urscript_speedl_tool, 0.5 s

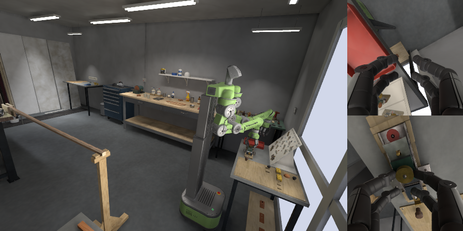R 815 703 1333, -10 99 -10, 68 0 -73, 29, tips 18 -23 147, 18 22 147, -18 18 146, -18 -18 146. L 1081 669 1581, 0 100 0, 89 0 46, 26, tips 18 21 146, 18 -21 147, -18 -21 147, -18 21 147. Base. Camera 766, 3 32 95, 100 -8 0

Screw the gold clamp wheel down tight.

speedl(in_tool([0.009, -0.022, -0.004, 0.21, 0.00, 1.46]), a=5) # right
rq_move(233) # right
set_thumb([0.000, 0.006, -0.001]) # right
set_index([0.000, -0.007, -0.001]) # right
set_middle([0.000, -0.005, -0.002]) # right
set_ring([0.000, 0.008, -0.002]) # right
speedl(in_tool([0.000, 0.000, 0.000, 0.00, 0.00, 0.00]), a=5) # left
rq_move(203) # left
set_thumb([0.000, 0.000, 0.000]) # left
set_index([0.000, 0.000, 0.000]) # left
set_middle([0.000, 0.000, 0.000]) # left
set_ring([0.000, 0.000, 0.000]) # left
set_base([0.000, 0.000, 0.000])
